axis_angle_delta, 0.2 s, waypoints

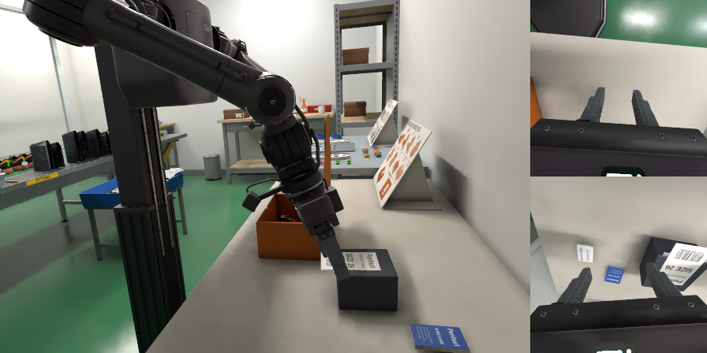R 491 -399 947, 33 3 -94, -30 95 -8, 81. L 239 369 957, 0 0 -100, 0 100 0, 40. Base. Camera 521 -937 1224, -24 94 -23, 97 23 -7

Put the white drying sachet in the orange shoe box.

right position: 7.1 -6.4 -2.3; rotation: 0.29 -0.37 -0.88 13.9
left position: 0.0 0.0 0.0; rotation: -0.80 -0.14 -0.58 0.5
base: 0.0 0.0 0.0
